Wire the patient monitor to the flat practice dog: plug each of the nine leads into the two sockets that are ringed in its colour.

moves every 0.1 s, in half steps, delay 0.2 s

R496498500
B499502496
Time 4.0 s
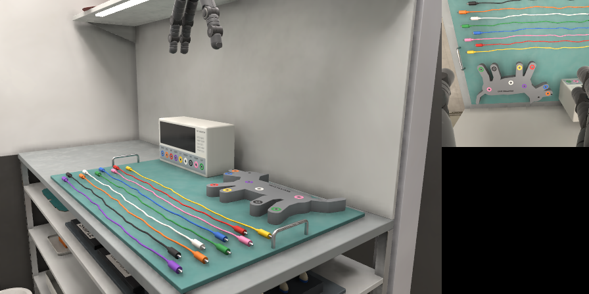C511 R486482460501600501447500585152t500408677i515590678m485590678e428419361

B495509487
B489518474
B484527460
B481534448
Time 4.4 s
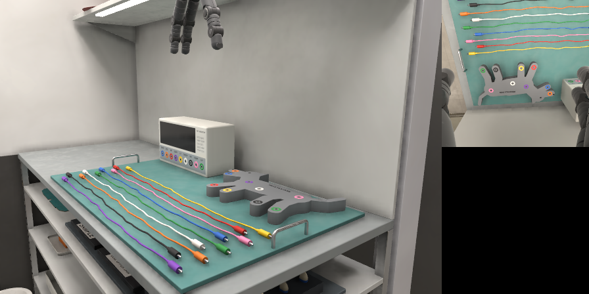C511 R486483456500600501450499587152t500408677i515590678m485590678e424418360

B478540440
B475546432
B473550426
B472552423
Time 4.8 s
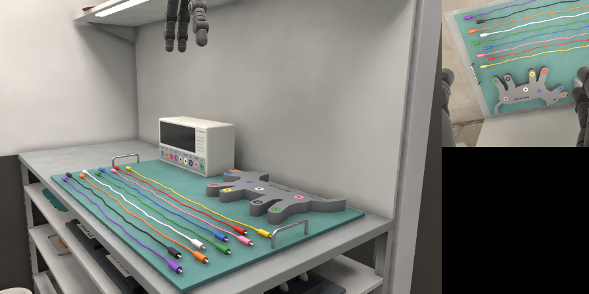C511 R481482441500600501466499594152t500408677i515590678m485590678e404418357

B472552423
B473551425
B474548429
B476543437
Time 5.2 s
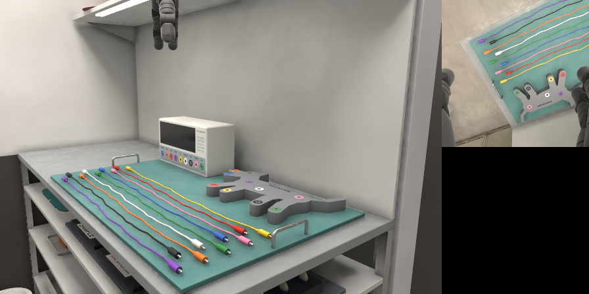C511 R472482423501600501488499599152t500408677i515590678m485590678e379419358

B479536446
B484529457
B489520470
B494511484
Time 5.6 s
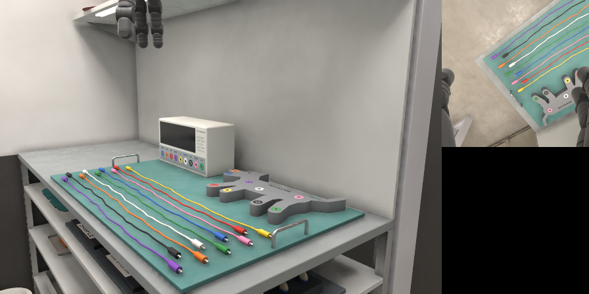C511 R463482412501600501504499600152t500408677i515590678m485590678e360419362

hold
hold
hold
hold
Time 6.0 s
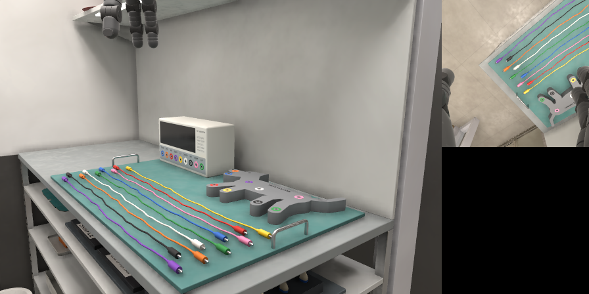C511 R462483410501600501507499600152t500408677i515590678m485590678e357419363

hold
hold
hold
hold
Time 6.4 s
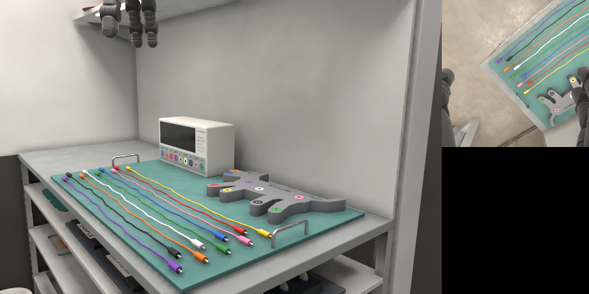C511 R461482410501600500507500600152t500408677i515590678m485590678e357418364

hold
hold
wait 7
R502510502498504500500t500508500i500492500m500492500e508502492
R510528498498510500500t500512500i500488500m500488500e516506484
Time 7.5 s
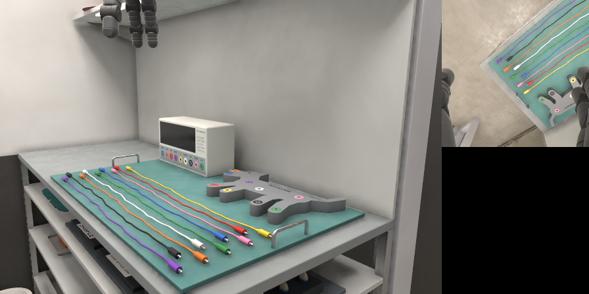C511 R461482410501600500507499600152t500408677i515590678m485590678e357419364

R524556494496520500500t500511500i500489500m500489500e532512471
R536580489494528500500t500509499i500490499m500490499e557522459
R546602487494536500500t500507500i500489500m500489500e585536443
R552618485494540498500t500506500i500489500m500489500e601548434
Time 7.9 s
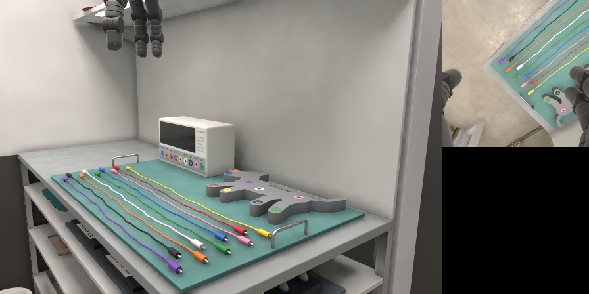C511 R465491409500600498517502598135t500420677i515578679m485578679e363421359

R554622483496544496500t500506500i500488500m500488500e601556432
R552620485498544494500t500507500i500489500m500489500e597560434
R552622483498544492500t500507500i500489500m500489500e595566436
R552620483500544492500t500508500i500489500m500489500e589568441
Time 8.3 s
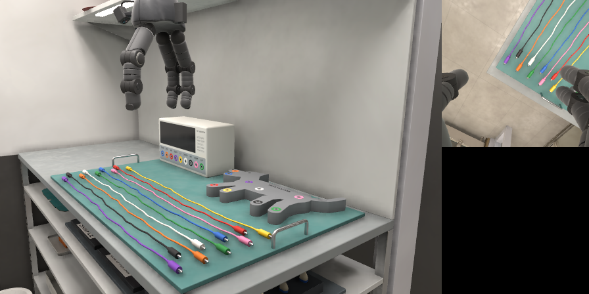C511 R477516405499600494546505588113t500428677i515564678m485564678e383432346

R546610485502542492500t500508500i500488500m500488500
R538590489502536490500t500509500i500488497m500488497
R526564492500526492500t500509500i500488491m500488491
R516538498500514494500t500510499i500488485m500488485
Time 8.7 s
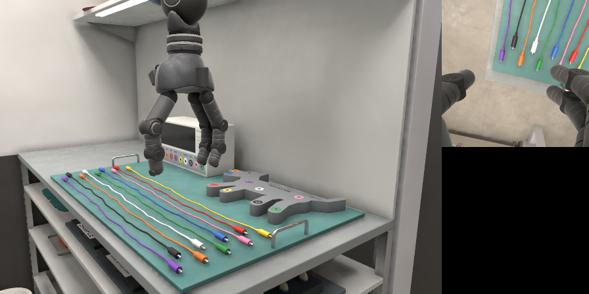C511 R488541401502600494572503570090t500438677i515551678m485551678e399445335

R506514500500506496500t500509499i500489485m500489485
Rt500511494i500490490m500490490
R498498502t500512489i500490496m500490496
Rt500513485i500490499m500490499
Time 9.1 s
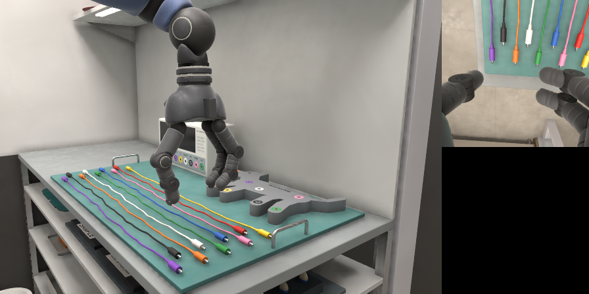C511 R491549400505600494578500562062t500449676i515534662m485534662e403448333

Rt500512487i500495500m500495500
Rt500509492i500495500m500495500
Rt500507497i500495500m500495500
R496494504t500505500i500496500m500496500
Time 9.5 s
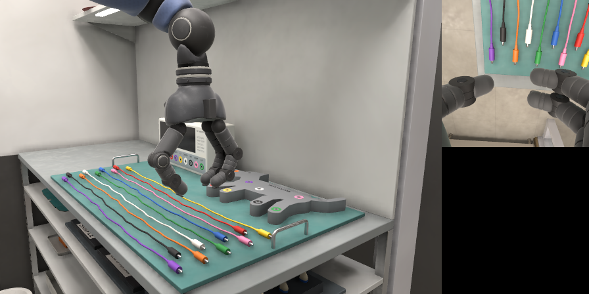C511 R491549400505600494578500562036t500466660i515525660m485525660e403448333

Rt500505501
Rt500507500
Rt500505498i500497498m500497498
Rt500503500i500499500m500499500
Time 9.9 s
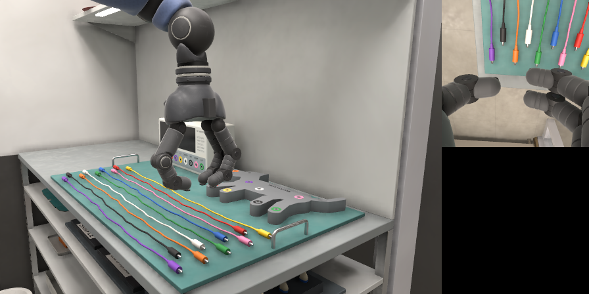C511 R491549400505600494578500562026t500473659i515521660m485521660e403448333

Rt500502499i500497499m500497499
R498500502t500507497i500494498m500494498
Rt500501500i500501500m500501500e504496500
Ri500503501m500503501
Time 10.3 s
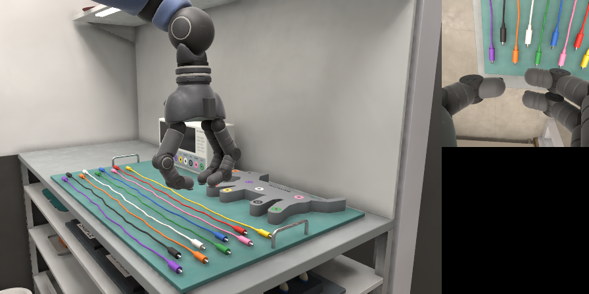C511 R491549400505600494578500562019t500477658i515519659m485519659e403448333

Re510494498
Re514494494
Re514490492
Re514490494
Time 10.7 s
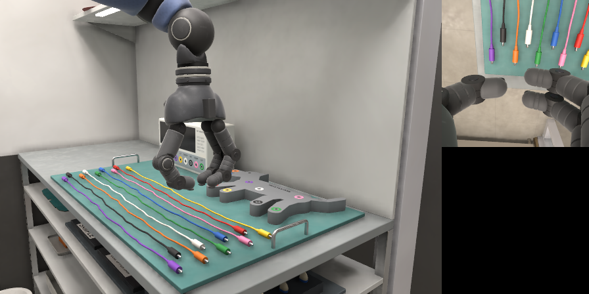C511 R491549400505600494578500562019t500478658i515520660m485520660e404446333

Re516488494
Re518486492
Re518486492
R496500502e518484492
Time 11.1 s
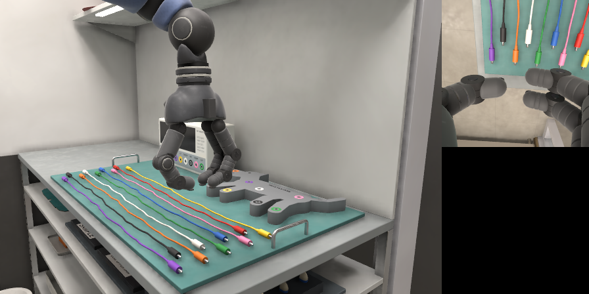C511 R491549400505600494578500562020t500478658i515520660m485520660e406442331

Re520484490
Re520482490
Re520482492
Re520482492
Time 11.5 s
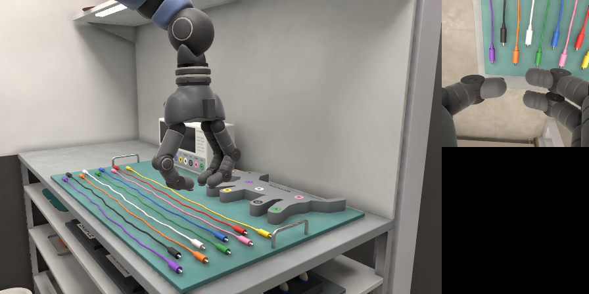C511 R491549400505600493578500562020t500478658i515520660m485520660e409438329

Re520482492
Re520484492
Re520484494
Re520484494
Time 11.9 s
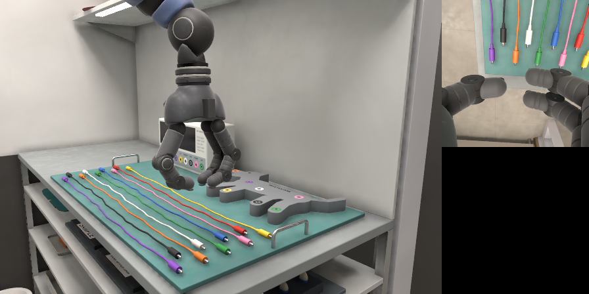C511 R491549400505600494578500562020t500478658i515520660m485520660e413433328

Re520482494
Re520482496
R496496502e520482496
Re520484496
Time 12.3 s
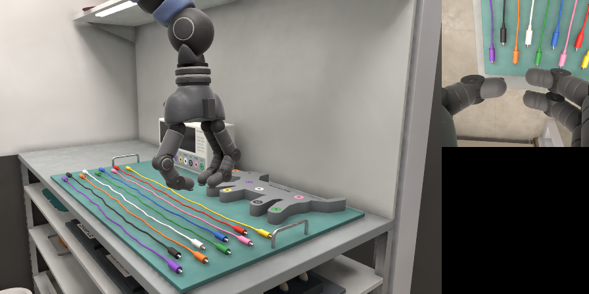C511 R491549400505600494578500562020t500478658i515520660m485520660e416429327

Re520484496
Re520484498
Re520484498
Re520484498
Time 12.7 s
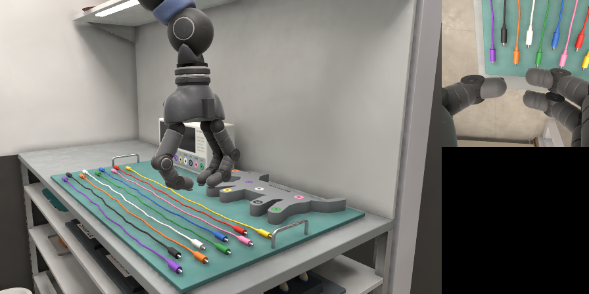C511 R491549400505600493578500562020t500478658i515520660m485520660e419424327

Re520484498
Re518484498
Re518484498
R498496502e516486500
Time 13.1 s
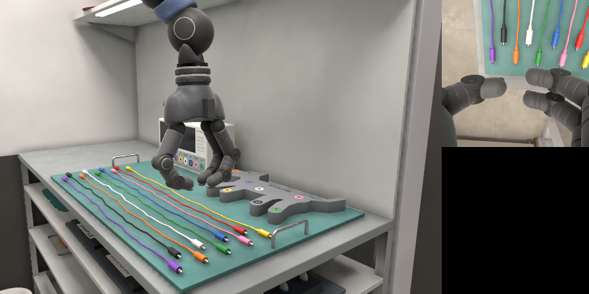C511 R491549400505600493578500562020t500478658i515520660m485520660e423420326

Re514490500
Re512494498
R498496502e510494498
Re510496498
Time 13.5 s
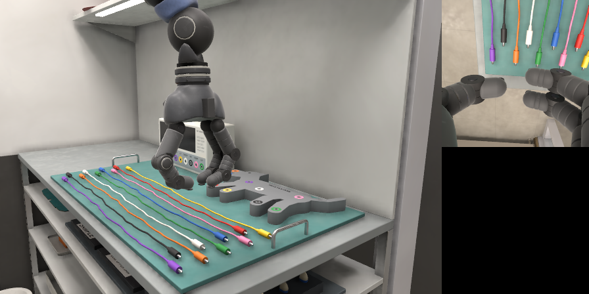C511 R491549400505600493578500562020t500478658i515520660m485520660e425417326

hold
Re506498500
R498496502
hold
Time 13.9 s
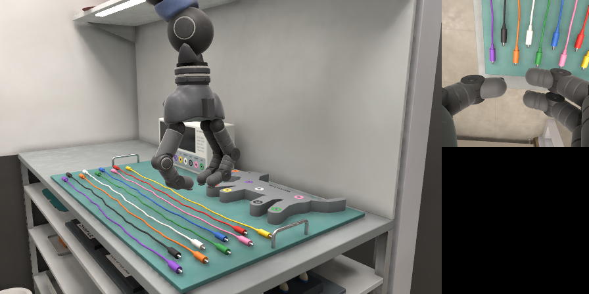C511 R491549400505600494578500562020t500478658i515520660m485520660e427415326

hold
hold
hold
hold
Re506504498
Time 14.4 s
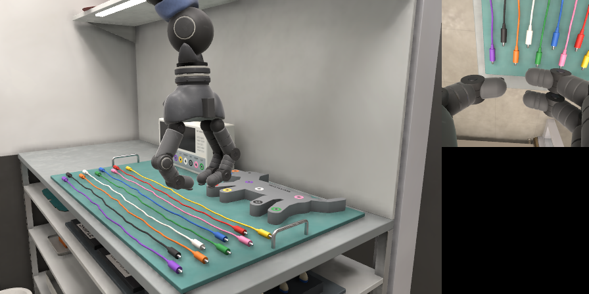C511 R491549400505600494578500562020t500478658i515520660m485520660e427415327

hold
R498498502e508500500
Re510498502
Re512494502
Re512496500
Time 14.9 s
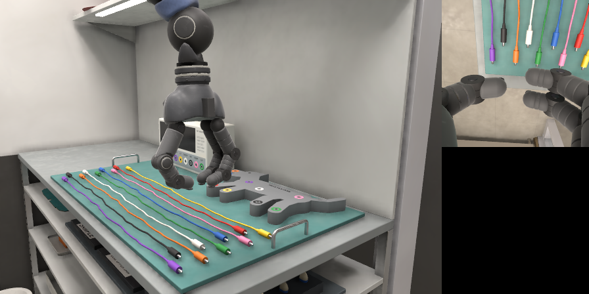C511 R491549400505600494578500562020t500478658i515520660m485520660e428414326

Re512494500
Re512494500
R498498504e514492502
Re516492502
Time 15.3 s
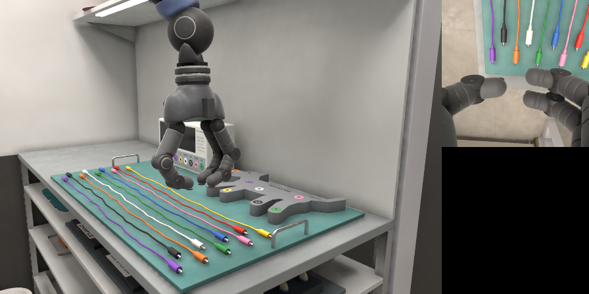C511 R491549400505600493578500562020t500478658i515520660m485520660e430411327

Re516490502
Re516490500
Re516490500
R496498500e516488502
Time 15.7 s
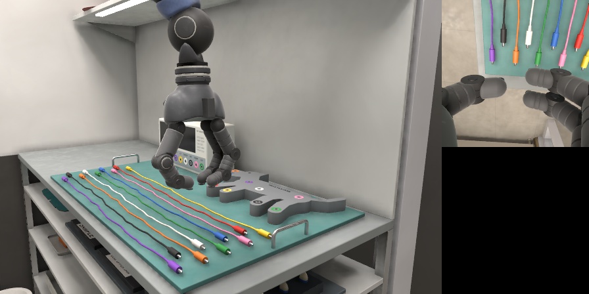C511 R491549400505600494578500562020t500478658i515520660m485520660e432409327

R496498502500500500500e516488502
Re516490502
Re516492502
Re516490502
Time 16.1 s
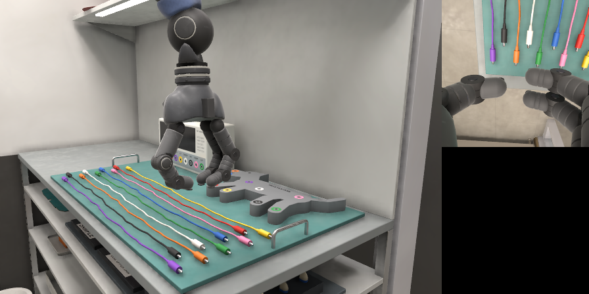C511 R491549400505600494578500562020t500478658i515520660m485520660e435405328

Re516490502
Re514490504
Re514490504
Re514490504
